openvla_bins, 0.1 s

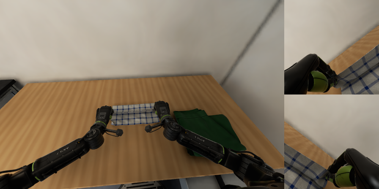R 87 87 680, -9 14 99, -13 -98 13, 0, tips 15 40 125, 20 51 126, 7 47 125, -12 47 122, -28 49 109. L -189 112 663, -1 15 99, 1 99 -15, 0, tips 16 -42 125, 23 -50 126, 6 -47 126, -12 -47 122, -27 -49 110. Base. Head -6 46. Camera 1418, 0 -70 -72

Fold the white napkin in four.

128 129 128 128 128 128 0 128 128 128 128 128 128 128 128 128 128 128 128 128 128 128 128 129 128 128 128 128 1 128 128 128 128 128 128 128 128 128 128 128 128 128 128 128 128 128 128 128 128
